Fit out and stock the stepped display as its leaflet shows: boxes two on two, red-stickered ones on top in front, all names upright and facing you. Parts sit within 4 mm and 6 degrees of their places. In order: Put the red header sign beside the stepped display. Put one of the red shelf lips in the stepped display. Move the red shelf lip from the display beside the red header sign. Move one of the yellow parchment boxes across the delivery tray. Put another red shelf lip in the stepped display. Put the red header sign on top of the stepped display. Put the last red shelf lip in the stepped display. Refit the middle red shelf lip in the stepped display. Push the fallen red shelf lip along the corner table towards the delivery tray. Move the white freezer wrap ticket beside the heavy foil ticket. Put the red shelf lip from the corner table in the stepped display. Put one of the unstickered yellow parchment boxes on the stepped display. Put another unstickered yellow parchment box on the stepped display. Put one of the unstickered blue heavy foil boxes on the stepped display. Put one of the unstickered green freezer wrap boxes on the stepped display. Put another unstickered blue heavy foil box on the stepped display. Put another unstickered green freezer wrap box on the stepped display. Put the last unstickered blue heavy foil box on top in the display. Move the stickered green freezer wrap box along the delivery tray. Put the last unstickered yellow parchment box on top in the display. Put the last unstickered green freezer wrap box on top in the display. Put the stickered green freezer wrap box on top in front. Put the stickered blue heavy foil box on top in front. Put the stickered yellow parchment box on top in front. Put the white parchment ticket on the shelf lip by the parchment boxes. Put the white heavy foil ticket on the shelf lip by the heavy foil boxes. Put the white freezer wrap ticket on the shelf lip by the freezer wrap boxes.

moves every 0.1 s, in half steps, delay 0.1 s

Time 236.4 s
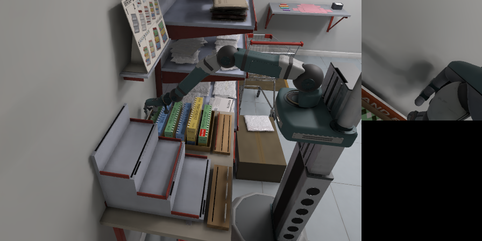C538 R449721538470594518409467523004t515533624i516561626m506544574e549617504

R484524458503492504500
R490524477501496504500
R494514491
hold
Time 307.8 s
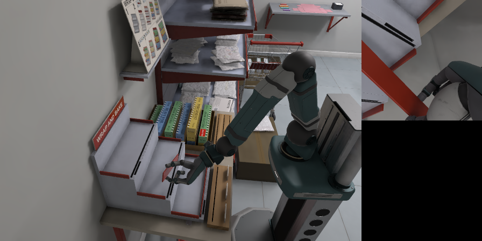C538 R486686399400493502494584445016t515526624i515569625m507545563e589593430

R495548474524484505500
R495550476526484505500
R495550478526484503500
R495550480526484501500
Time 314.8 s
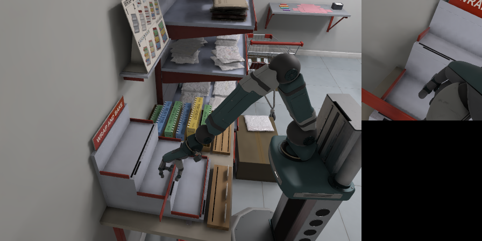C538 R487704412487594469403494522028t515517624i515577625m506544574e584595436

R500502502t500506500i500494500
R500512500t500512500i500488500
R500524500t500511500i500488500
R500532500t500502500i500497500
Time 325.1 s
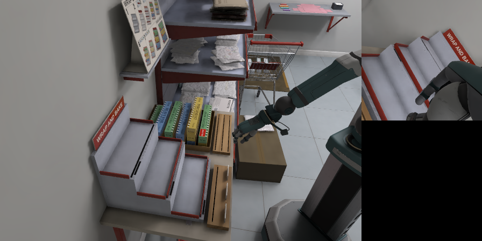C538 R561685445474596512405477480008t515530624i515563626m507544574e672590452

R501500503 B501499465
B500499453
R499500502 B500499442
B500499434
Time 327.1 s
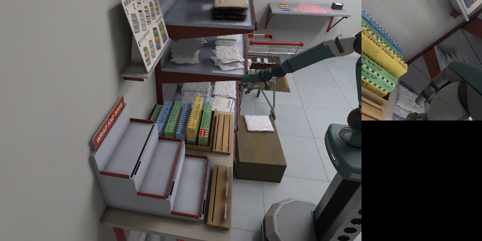C538 R584685549488596525415477547008t515530624i515563626m507544574e670590481

R496502501 B554500511
B561501510
B564501509
B562501508
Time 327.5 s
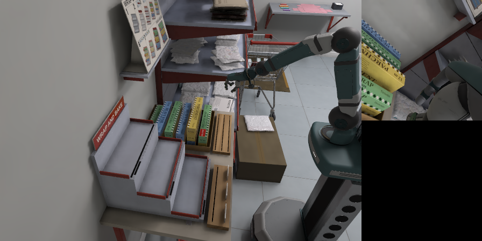C538 R560685553488596525414477546008t515530624i515563626m507544574e646590486

B556502506
B548502506
B536502504
B521502502
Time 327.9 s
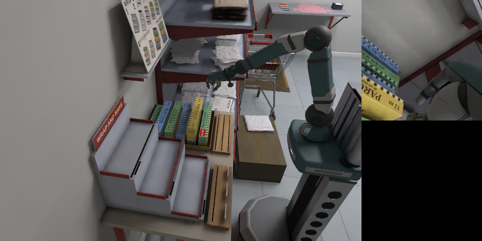C538 R537686556488596525414477545008t515530624i515563626m507544574e626590489

hold
hold
hold
hold
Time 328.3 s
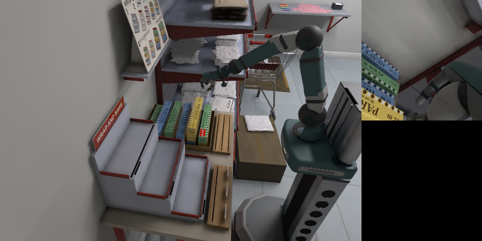C538 R534685556488596525414477545008t515530624i515563626m507544574e624590490

hold
hold
hold
hold
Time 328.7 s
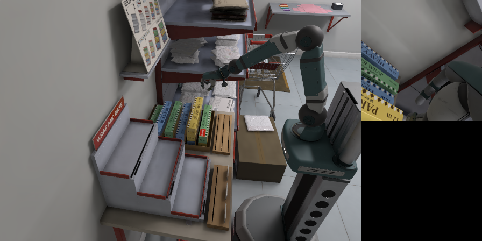C538 R534685556488596525414477545008t515530624i515563626m507544574e624590490

R506504478496500503500 B500500500
R516510454493502505500
R531532437486510511500
R540558433479516516500
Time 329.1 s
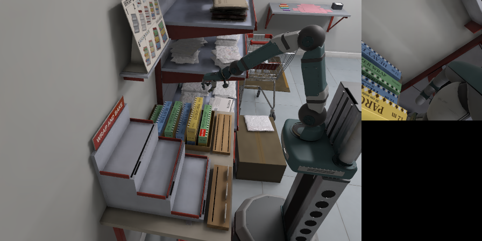C538 R536687550485596522415476547008t515530624i515563626m507544574e627589487

R546582440475522519500
R546594451473526519500
R539602460473526519500
R531608468473526519500
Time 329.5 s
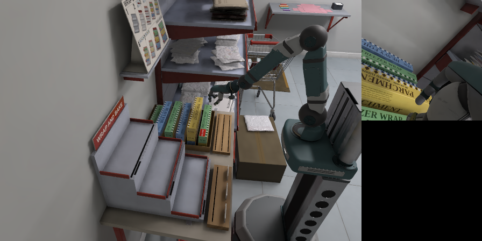C538 R545704538475596508427475564008t515530624i515563626m507544574e623590489

R518610478479522516500
R510606486484516513500
R501586494489510508500
R498562498
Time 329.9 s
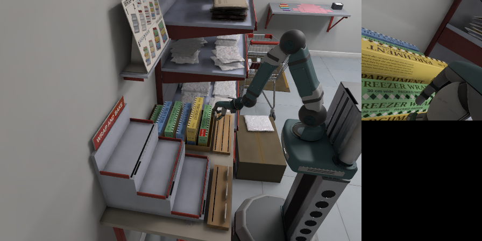C538 R548726534465593499440478577008t515530624i515563626m507544574e606601501

R498532500
hold
hold
hold
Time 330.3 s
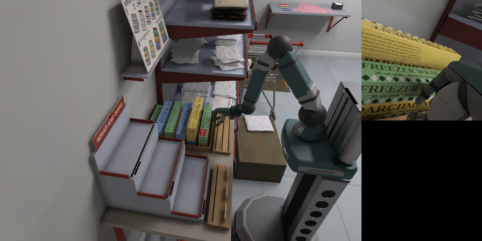C538 R548732534464593498441479578008t515530624i515563626m507544574e603604503

R494512503
R491526504
R490536502
R494536501
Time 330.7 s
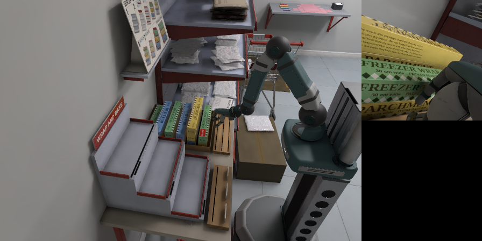C538 R547735534464593498441479578008t515530624i515563626m507544574e599608506

R498530500
R500524500
R502514500
hold
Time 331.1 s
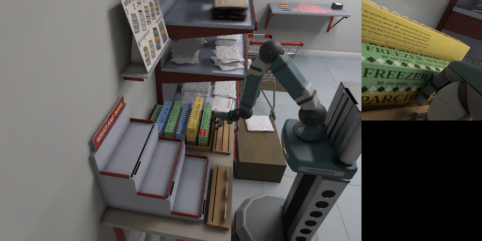C538 R546741534464593498441479578008t515530624i515563626m507544574e596612508

hold
R500500500
hold
R506500499
R514500497
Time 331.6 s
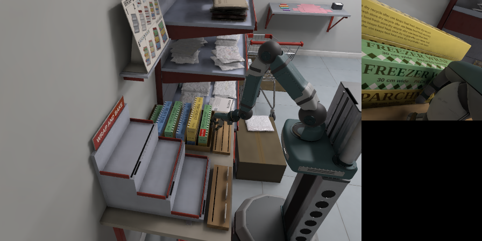C538 R547741534464593498441479578007t515531624i515563626m507544574e596612508

R522500496500502500500
R526500495i500498499
R531500494500504498500i500495498
R535500493i500493498
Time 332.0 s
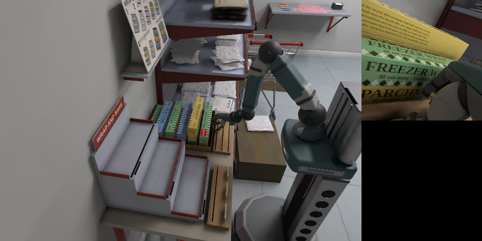C538 R550741533464593498441479578010t515531624i515569627m506544575e596612509

R535500493498504498500i500491498
R535500493498504498500i500490498
R536498495497504496500i500489498
R534498496497504496500i501488497
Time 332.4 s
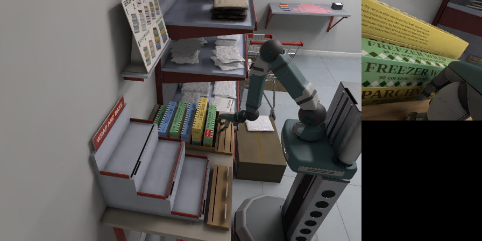C538 R556741532465594498443481580010t515531624i515567626m506544575e598610509

R530500496
R524500496500504498500i501489497
R516500497
hold
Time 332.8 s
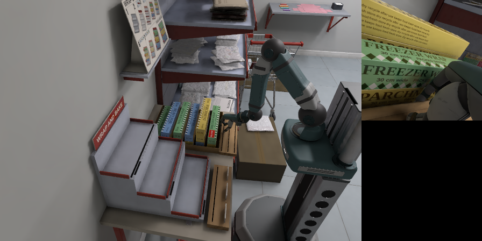C538 R560741531466594498444482581008t515531624i515564625m506544575e599610509

Ri501490497
hold
R506498499
R505490503
R502480510
R505466526500506500500
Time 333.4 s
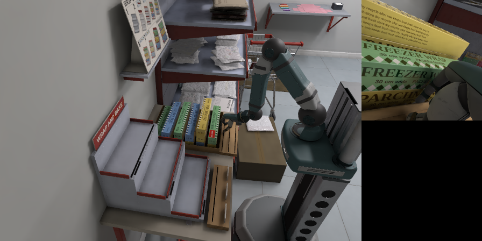C538 R560740532466594498444482581007t515531624i516561625m506544575e601608509

R512456541498510498500i500493498
R514444552498514498500i499500500
R512432555498514498500i499507502
R503414536496510499500i499508502
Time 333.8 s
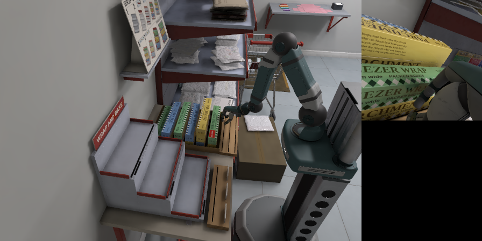C538 R562729542467594499451484586005t515531624i516557624m506544575e612599504

R490400512492506500500
R474400480486502503500
R457414457483500505500
R441434444481498506500
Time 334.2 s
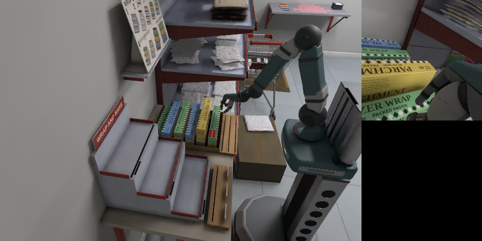C538 R557709539465593492454490588007t515531624i516562625m506544575e627589489

R427448436479498506500
R418462432477496506500
R413468429479496506500
R415474426479498506500
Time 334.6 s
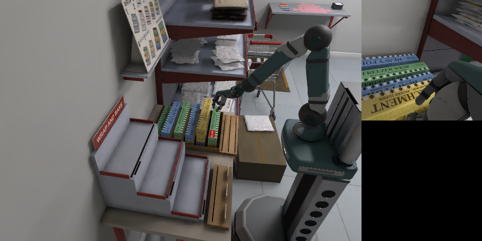C538 R542700525462590478452502588008t515531624i516562625m506544575e628588484

R416478422479498506500
R418482420478498504500
R420486421478500504500
R427490428481502506500
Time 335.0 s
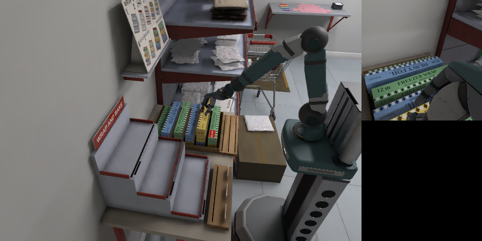C538 R525696510460584464452513587008t515531624i516562625m506544575e623589482

R439492436485502505500
R452494448489502504500
R464494460491502504500
R479498477
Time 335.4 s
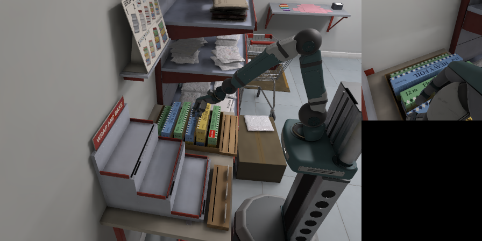C538 R515694499457579457452520586008t515531624i516562625m506544575e618591481

R492500491498500500500
hold
hold
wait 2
B504500500
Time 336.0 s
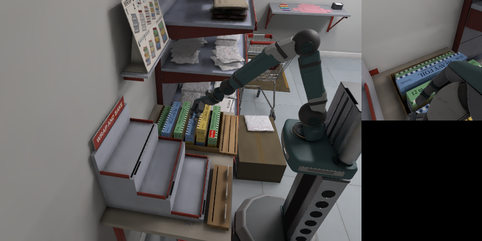C538 R514694498457579457452521585008t515531624i516562625m506544575e617591480

B516500500
R498500500 B531500500
B540500499
B537500499
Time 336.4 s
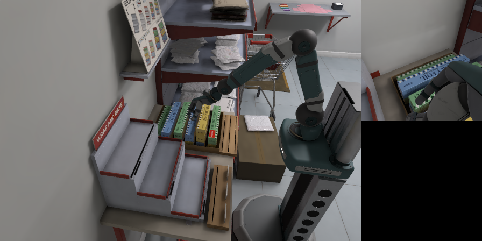C538 R506694499457579456452521585008t515531624i516562625m506544575e607591482

B523500499
hold
hold
hold
